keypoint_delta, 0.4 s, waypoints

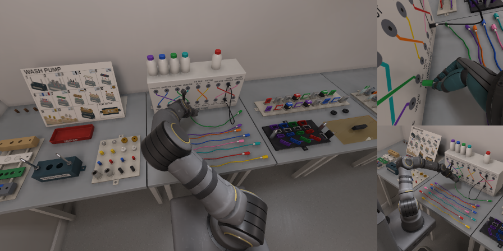R 1 602 599, -30 58 75, 87 49 -3, 0, tips 11 29 105, 15 43 106, 6 37 56. Base. Head -10 51. Camera 675, 0 78 63, 100 0 0

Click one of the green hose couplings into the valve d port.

R505500501497497501505502500t502510497i500493497m500500500 B500500500
